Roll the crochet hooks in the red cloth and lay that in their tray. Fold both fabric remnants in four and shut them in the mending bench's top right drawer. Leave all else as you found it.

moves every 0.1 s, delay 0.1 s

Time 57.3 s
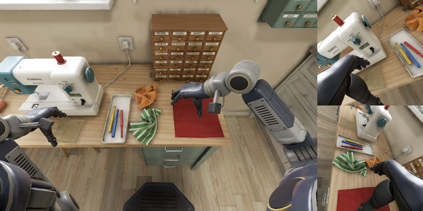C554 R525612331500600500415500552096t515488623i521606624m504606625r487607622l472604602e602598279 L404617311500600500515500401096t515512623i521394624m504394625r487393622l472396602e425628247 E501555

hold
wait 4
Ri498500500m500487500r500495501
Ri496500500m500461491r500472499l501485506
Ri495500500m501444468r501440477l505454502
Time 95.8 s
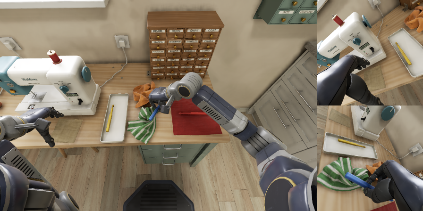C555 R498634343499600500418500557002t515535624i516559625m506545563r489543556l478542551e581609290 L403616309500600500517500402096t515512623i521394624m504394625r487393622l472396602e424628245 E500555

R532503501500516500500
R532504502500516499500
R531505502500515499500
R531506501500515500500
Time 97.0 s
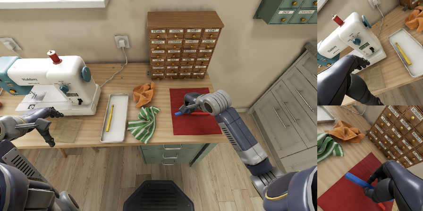C555 R534643346499600500476500597002t515535624i516559625m506545563r489543556l478542551e583621262 L403616309500600500517500402096t515512623i521394624m504394625r487393622l472396602e424628245 E500555

R511513501500510500500
R509516501500508500500
R508519500500506499500
R506519500500504500500
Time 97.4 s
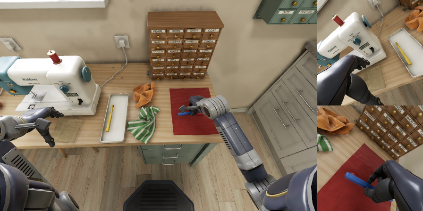C555 R539649347499600500492500600002t515535624i516559625m506545563r489543556l478542551e579624257 L403616309500600500517500402096t515512623i521394624m504394625r487393622l472396602e424628245 E500555

R505518500500503500500e495503491
R503513500501502500500e497502494
R501509499501502500500
R501505499
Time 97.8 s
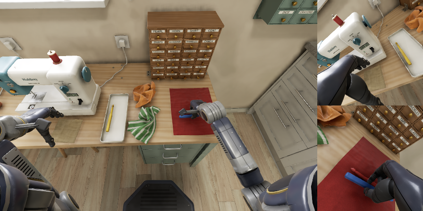C555 R542657348499600500497500600002t515535624i516559625m506545563r489543556l478542551e576626253 L403617309500600500517500402096t515512623i521394624m504394625r487393622l472396602e425628245 E500555

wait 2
R500499499
hold
R500501499
R500503499
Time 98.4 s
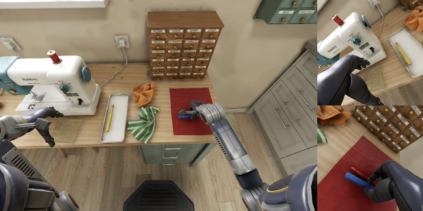C555 R542658348500600500498500600002t515535624i516559625m506545563r489543556l478542551e575626252 L403616309500600500517500402096t515512623i521394624m504394625r487393622l472396602e424628245 E500555

R500504499500501500500
R500504499
R500504499500501500500
R501504499
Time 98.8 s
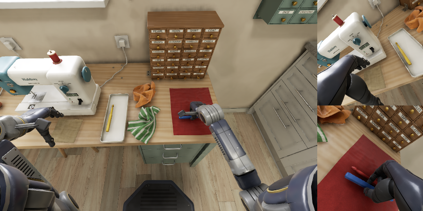C555 R542660348500600500499500600002t515535624i516559625m506545563r489543556l478542551e574627252 L403616309500600500517500402096t515512623i521394624m504394625r487393622l472396602e424628245 E500555

R500504499500501500500
R500503499
R500503499
R500504499500501500500
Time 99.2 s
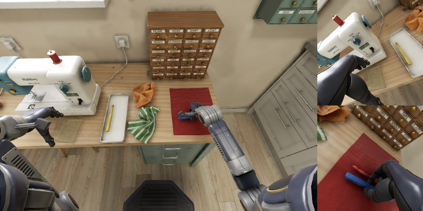C555 R542662348500600500500500600002t515535624i516559625m506545563r489543556l478542551e573627251 L403616309500600500517500402096t515512623i521394624m504394625r487393622l472396602e424628245 E500555

R500504499
R500504500
hold
R501500499
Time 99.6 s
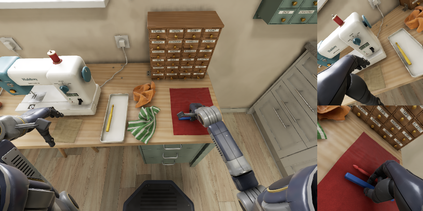C555 R542663348500600500501500600002t515535624i516559625m506545563r489543556l478542551e573627251 L403616309500600500517500402096t515512623i521394624m504394625r487393622l472396602e424628245 E500555

hold
hold
R500500499
hold
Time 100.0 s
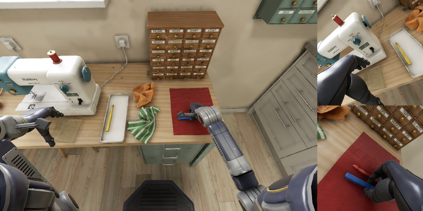C555 R542663348500600500501500600002t515535624i516559625m506545563r489543556l478542551e573627251 L403616309500600500517500402096t515512623i521394624m504394625r487393622l472396602e424628245 E500555

hold
R500499498
Rt502511497i502490497m500500502r500499502l501499501
R501499498t501502499i501498499m500497504r500499504l501498505
Rt500496500i499504500m500499509r501497507
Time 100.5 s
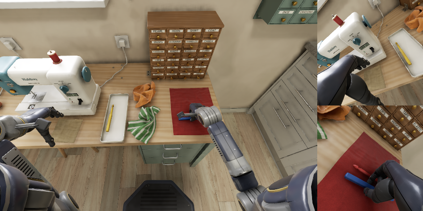C555 R542663347500600500501500600002t515535624i516559625m506545564r490542557l478541552e572627250 L403616309500600500517500402096t515512623i521394624m504394625r487393622l472396602e424628245 E500555

Rt500495500i499504500m500499506r500499505
Rt500495500i499504500l500500502
Rt500497500m500500502r500500502l500500502
Rt500499500i500501500m500500502r500500502
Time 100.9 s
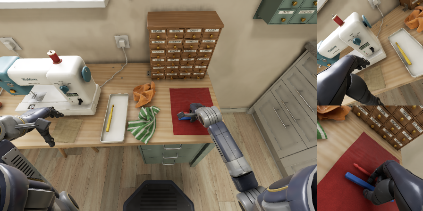C555 R542663347500600500501500600009t515530624i515564625m507543571r490541563l478540556e572627250 L403616309500600500517500402096t515512623i521394624m504394625r487393622l472396602e424628245 E500555

Rm500500502r500500502l500500502
Rm500500502r500500502
R500499499l501500501
R500496499
R500492499
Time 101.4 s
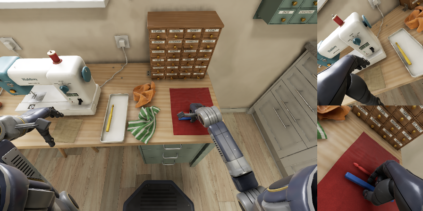C555 R542663347500600500501500600009t515529624i515564625m507543574r490540565l478540559e572627250 L403616309500600500517500402096t515512623i521394624m504394625r487393622l472396602e424628245 E500555

R500488499l500499501
R500484499
R499481499
R499480499
